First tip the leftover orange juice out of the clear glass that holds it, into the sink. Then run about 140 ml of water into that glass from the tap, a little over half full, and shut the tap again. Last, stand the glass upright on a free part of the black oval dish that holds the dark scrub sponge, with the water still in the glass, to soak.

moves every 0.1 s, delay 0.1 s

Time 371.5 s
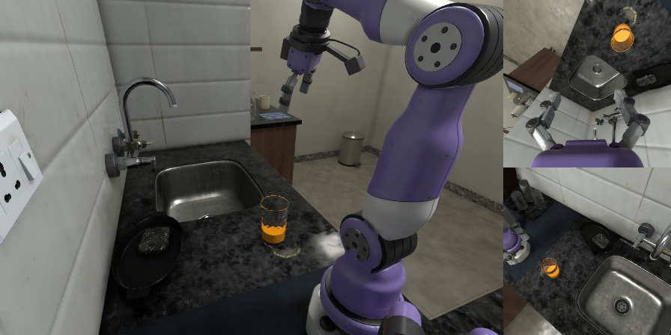C525 R523524385490592539446528421082

hold
R498503500500498499500
R495508500499496497500
R490518498498491494500
R484528497497485490500
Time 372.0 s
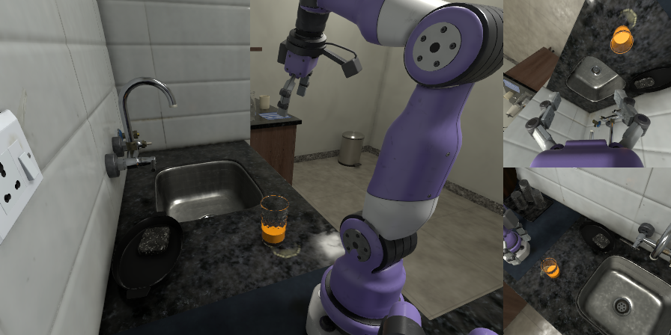C525 R522525385491592538449529419082

R481536494497480486500
R479543490497475483500
R481545486498472480500
R484544483498470479500
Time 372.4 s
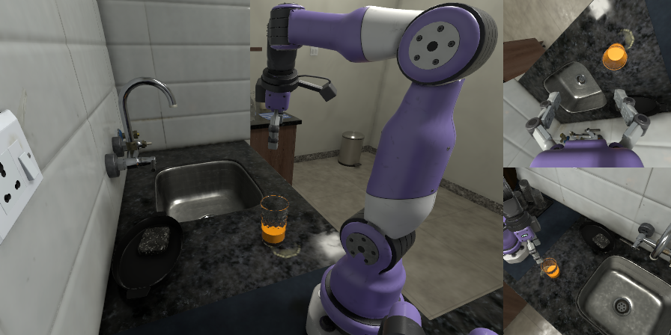C525 R514541383500594533481533407082

R489541482498469479500
R493538482499470478500
R497533483501470478500
R500530484501470479500
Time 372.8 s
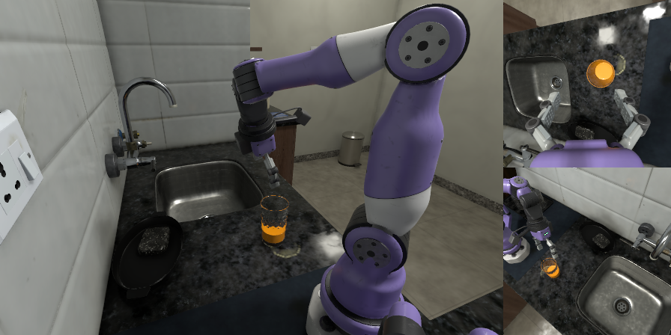C525 R509562374519591538542527413082

R502526486502470479500
R504521488503471479500
R505516490504475481500
R504512493504480485500
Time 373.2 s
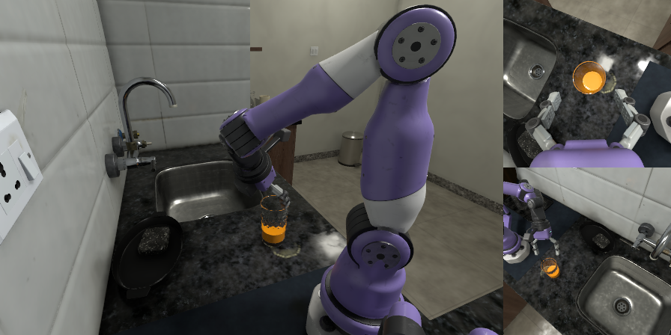C525 R510572369526582551578512439082

R503508496504486490500
R503505497503491494500
R502502499502495497500
R500501500
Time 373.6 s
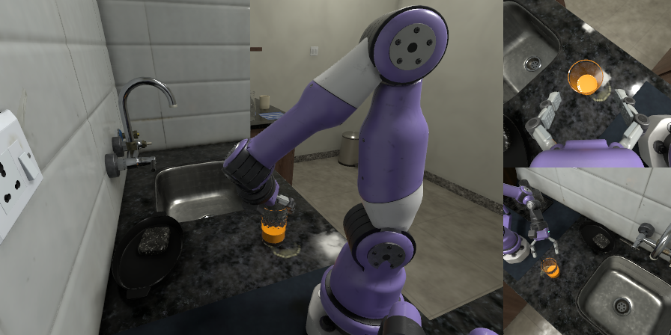C525 R512576367527574562592501460082

hold
hold
hold
R501505503
R502511506
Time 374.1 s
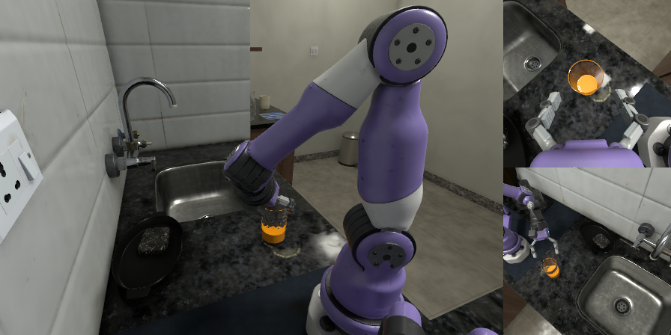C525 R512576367526573563592500461082

R504520512
R506527516
R506527516
R506522515
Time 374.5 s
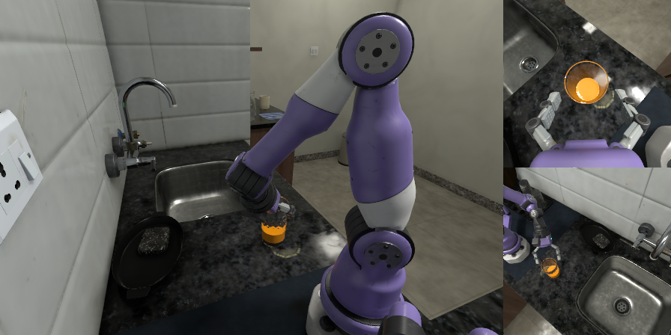C525 R513583371527573563592500461082

R505516512
R504511508
R502505504
hold
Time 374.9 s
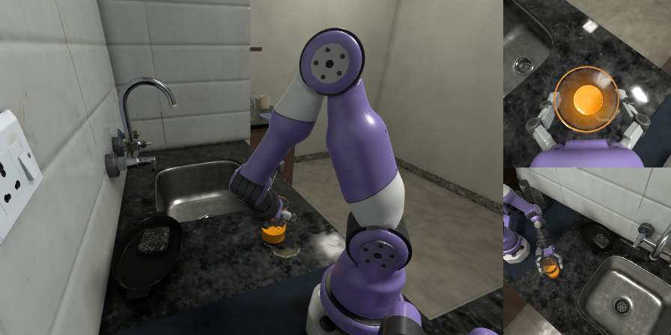C525 R515592377527573563592500461082

hold
R500500500500500500470
hold
hold
hold
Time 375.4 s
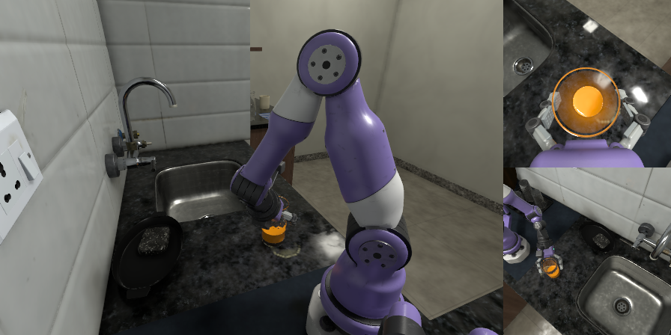C525 R516592377526573563592500461082

hold
hold
hold
hold
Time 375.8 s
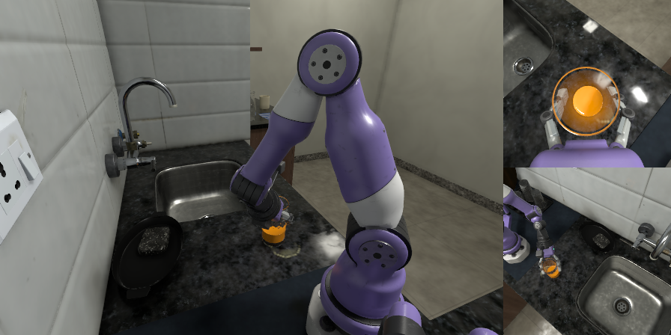C525 R516592377526573563592500461062

R500494501
R499487503
R494478510502499502500
R488472518504498504500
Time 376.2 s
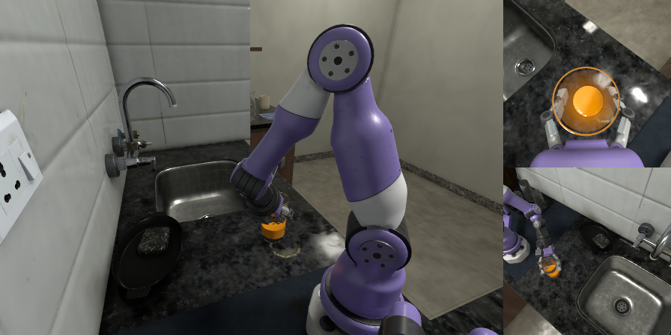C525 R516590378526573563592500461062

R480479530507496507500
R473489540509494510500
R469494543509493511500
R468496543509493513500
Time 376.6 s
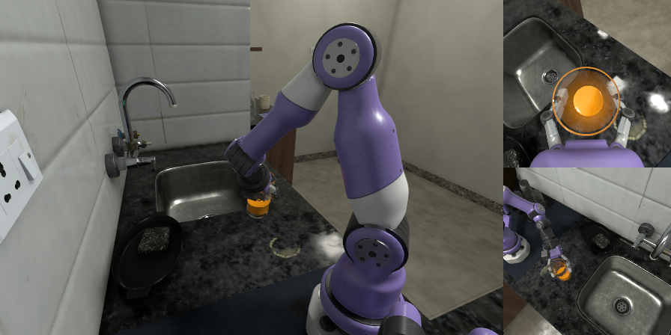C525 R505581393513569572594515468062

R467496543508492514500
R466496542507491515500
R465496541505491516500
R465497539504492517500
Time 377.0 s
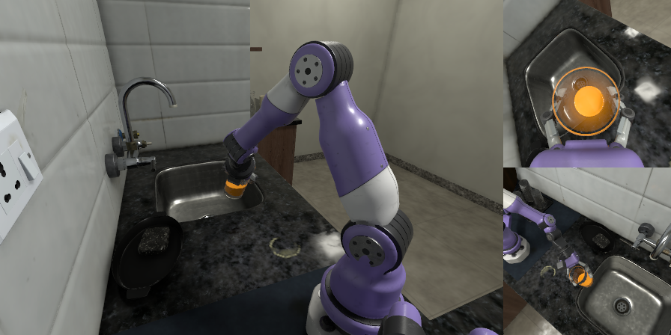C525 R493580409494562578592535480062

R468498535504496522500
R472499530503500526500
R479500522502504527500
R486502514500506528500
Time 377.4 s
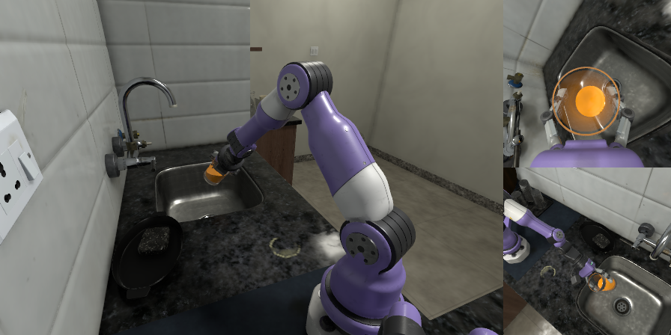C525 R478579427469550581574566487062

R490503509499507528500
R492504507499508528500
R492504506498507528500
R493503506497506528500
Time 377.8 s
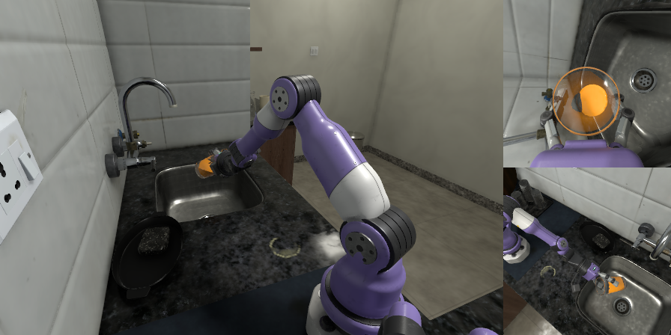C525 R473580431460536584539590479062

R493503506497505528500
R493503506497504528500
R493503506496503528500
R494503507495502528500
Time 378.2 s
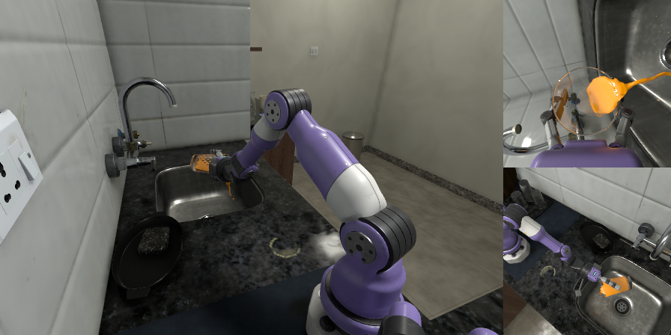C525 R470582434453522586496596473062

R494503507495501528500
R494503506495500527500
R493503506495499526500
R494502506495499525500
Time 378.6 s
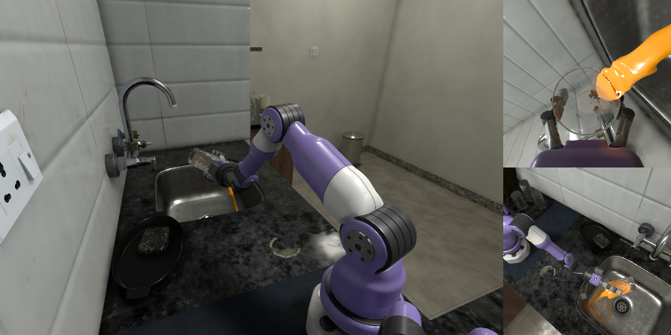C525 R467583437448508585457583465062

R496502504496499518500
R498501502497499511500
hold
R499500500500500502500
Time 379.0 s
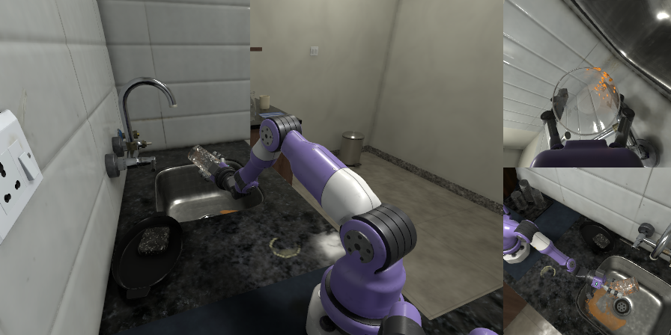C525 R466584438445500584439568460062

R499500500500500501500
R500500500
hold
hold
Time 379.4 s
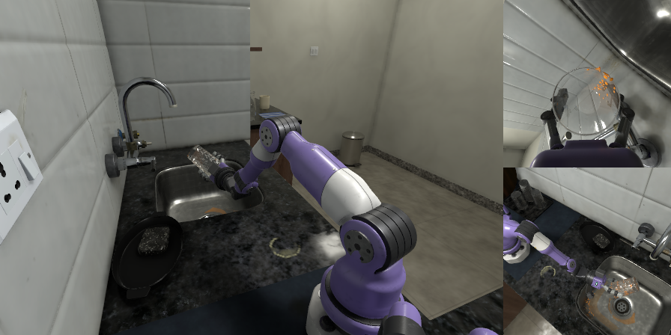C525 R466584438445500584438568460062

hold
hold
hold
R500499499501500496500
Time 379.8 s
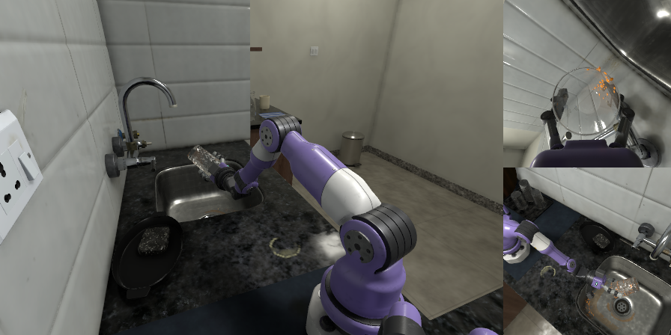C525 R466584438445500584438568460062

R499498497502499491500
R499498495504498484500
R499496494507498477500
R499496493508497472500
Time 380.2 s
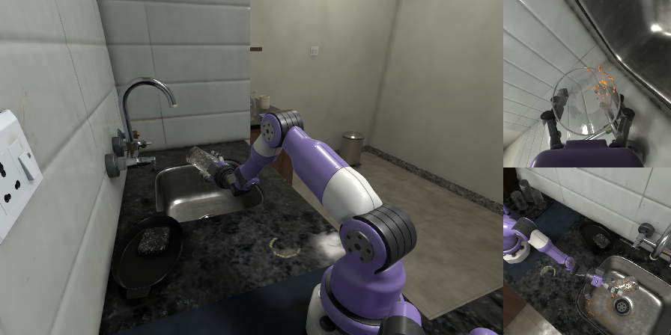C525 R465584437445505583449577462062

R499495492508495469500
R499495491509493469500
R498495491509492469500
R499495491509491469500
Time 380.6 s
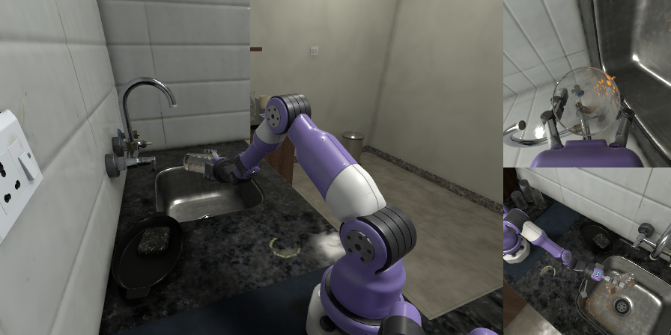C525 R465582433444522580499596473062

R499495491509490469500
R499495491509489470500
R499495491508488471500
R499496488508486471500
